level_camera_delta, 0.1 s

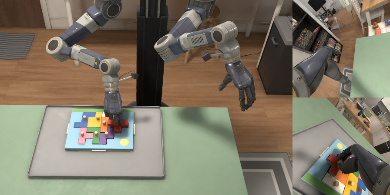R -95 1134 980, 1 100 0, 15 0 -99, 5, tips 15 36 124, 24 56 125, 6 57 125, -10 43 56, -22 42 51. L 334 871 866, 0 100 0, -58 0 82, 96, tips 15 12 123, 21 -106 124, 4 -106 125, -13 -107 122, -28 -104 102. Base. Camera 1990, 2 71 70, 100 -3 0

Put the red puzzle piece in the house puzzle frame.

R501504499500499500495t501510498i499495498m500496498r500500500l501499501 L500500500 B500500500
